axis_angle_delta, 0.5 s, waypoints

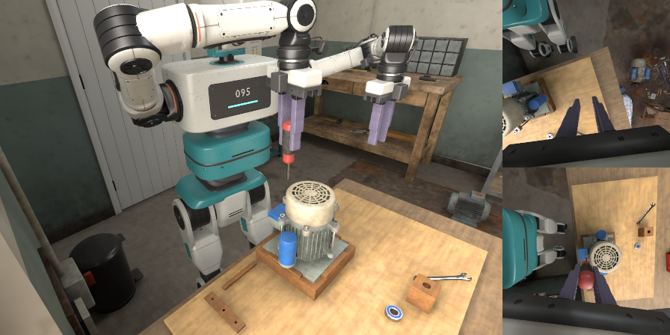R 365 -15 330, 0 0 -100, 100 -7 0, 29. L 400 289 270, 0 0 -100, 0 100 0, 30. Base. Camera 808 -420 597, -73 49 -49, 57 82 -2

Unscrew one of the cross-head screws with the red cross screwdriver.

right position: -0.1 -0.2 -0.1; rotation: 0.00 0.00 1.00 59.9; gripper: 0.0
left position: 0.0 -0.1 0.0
base: 0.0 0.0 0.0
